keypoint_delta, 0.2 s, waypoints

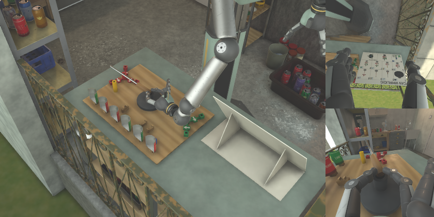R -58 1146 1133, -61 11 79, 79 0 61, 11, tips 0 -15 145, 23 103 129, 0 14 147, -23 102 129. L 550 785 1035, 0 100 0, 70 0 -71, 126, tips 0 76 145, 23 -74 147, 0 -74 147, -23 -74 147. Camera 1232, 0 75 67, 100 0 0

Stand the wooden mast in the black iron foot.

R500496504504507501485507489t500501500i500500500m500495498r500500500 L499500500501500500501500500
